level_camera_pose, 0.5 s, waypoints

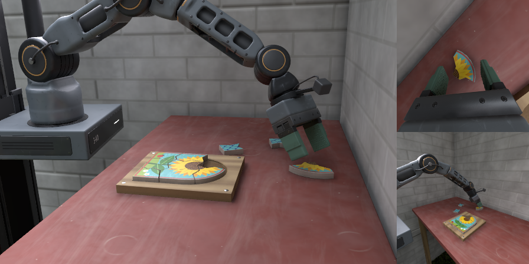R 216 261 733, 35 84 -41, -76 -1 -65, 68. Camera 1176, -1 29 96, 100 3 0
R554565433535584459424499435068

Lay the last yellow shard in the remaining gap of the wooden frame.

R555567433535585459424500436068
